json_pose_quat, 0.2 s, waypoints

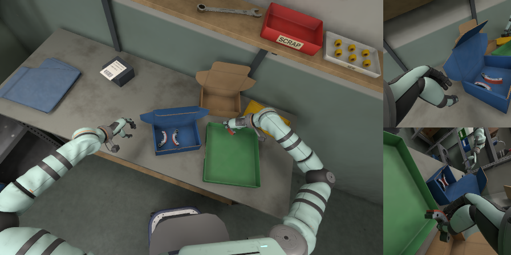R 539 -232 982, 30 -2 -95, 12 99 2, 12, tips 11 24 104, 18 47 106, 3 48 105. L 538 207 1000, 0 -45 -89, -92 34 -17, 24, tips 13 -21 105, 18 -57 105, 3 -58 105. Base. Camera 211 107 1757, 39 -19 -90, -13 -98 15
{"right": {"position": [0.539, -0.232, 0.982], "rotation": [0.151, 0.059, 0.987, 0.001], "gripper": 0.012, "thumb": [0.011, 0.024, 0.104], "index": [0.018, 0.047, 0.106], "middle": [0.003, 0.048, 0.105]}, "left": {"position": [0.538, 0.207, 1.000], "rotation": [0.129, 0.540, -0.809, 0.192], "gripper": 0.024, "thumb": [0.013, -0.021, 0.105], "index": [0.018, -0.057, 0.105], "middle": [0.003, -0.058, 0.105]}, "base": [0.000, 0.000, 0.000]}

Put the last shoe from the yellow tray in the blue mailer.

{"right": {"position": [0.540, -0.133, 0.978], "rotation": [0.169, 0.055, 0.984, -0.006], "gripper": 0.000, "thumb": [0.016, 0.057, 0.089], "index": [0.016, 0.026, 0.095], "middle": [0.005, 0.035, 0.098]}, "left": {"position": [0.538, 0.206, 1.000], "rotation": [0.126, 0.539, -0.810, 0.194], "thumb": [0.013, -0.021, 0.104], "middle": [0.003, -0.057, 0.104]}, "base": [0.000, -0.001, 0.000]}
